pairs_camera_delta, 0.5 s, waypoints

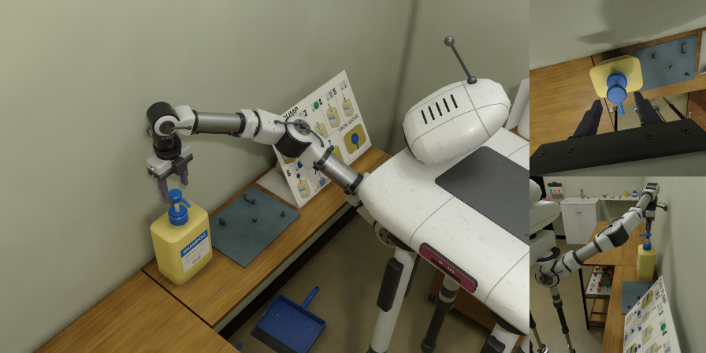R -235 28 1506, 2 73 69, 66 -53 54, 56. Base. Camera 1377, -1 -72 -69

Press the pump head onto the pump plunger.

position x=+85 y=-13 z=-20 rotation rx=+0.3 ry=-0.2 rz=+0.2 | base forward=+0 left=+0 turn_left=+0.0
